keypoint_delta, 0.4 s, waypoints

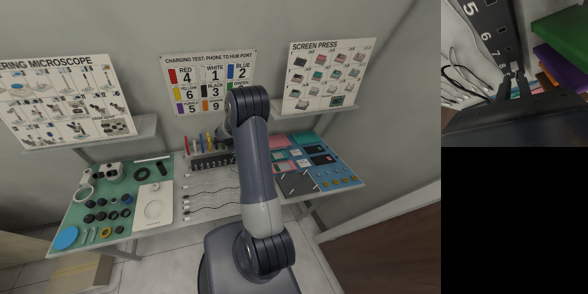R 99 672 568, 38 90 21, -21 -14 97, 18. Base. Head -12 48. Camera 762, 0 74 67, 100 0 0

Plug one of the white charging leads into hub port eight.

R501515502499500501498499501 B500499501 E500500
